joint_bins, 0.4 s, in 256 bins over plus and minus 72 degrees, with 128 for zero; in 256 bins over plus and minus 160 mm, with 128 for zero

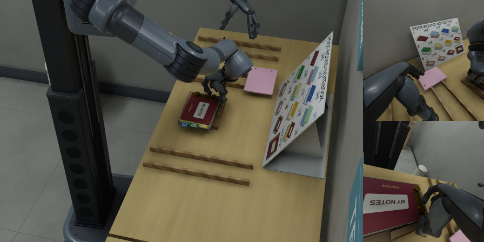R joints 62 28 -93 89 105 -48 -76, 389 47 43, 2 0 -100, -68 73 -1, 16, tips 17 24 107, 26 70 109, 6 43 74, -13 40 67. L joints -16 67 -8 118 85 -43 6, 436 298 158, -17 -45 -88, -96 27 5, 96, tips 17 12 122, 29 -105 124, 6 -107 125, -18 -107 121. Torso joints 850. Base. Camera 552 -1443 1288, -14 73 -67, 98 17 -2

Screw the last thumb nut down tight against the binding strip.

128 125 130 123 130 121 119 43 128 128 128 128 128 128 128 128 128 128 128 128 128 128 128 128 128 128 128 255 128 128 128 128 128 128 128 128 128 128 128 128 128 128 128 128
